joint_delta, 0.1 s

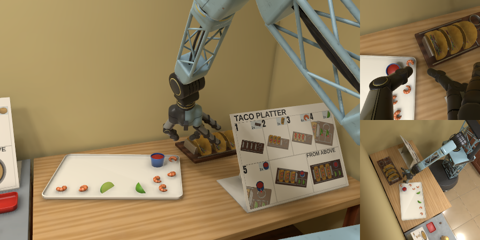R joints -46 39 -33 106 5 16 123, 794 196 985, 48 -15 -87, -24 -97 3, 35, tips 0 -30 176, 30 125 157, 0 28 178, -30 118 163. Torso joints 528. Camera -207 509 1461, 89 -26 -37, -27 -96 4

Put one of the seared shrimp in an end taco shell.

R486475516509577571574501t500500500i500500500m500500500r500503497
